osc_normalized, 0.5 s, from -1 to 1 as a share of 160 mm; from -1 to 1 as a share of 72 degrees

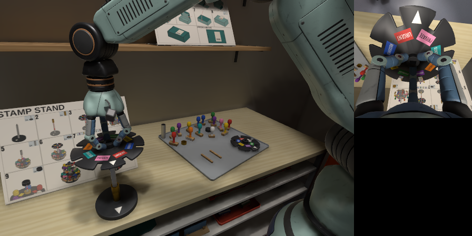R 452 321 229, 0 2 -100, 65 76 1, 24, tips 0 -19 144, 17 9 144, -19 11 145. Base. Camera 21 451 493, 69 -60 -41, -65 -76 3

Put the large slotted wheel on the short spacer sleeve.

[0.000, 0.009, -0.133, 0.000, -0.015, -0.014, 0.87, 0.000, 0.000, 0.000, 0.000, 0.000, 0.000, 0.000, 0.000, 0.000, 0.000, 0.000, 0.000]
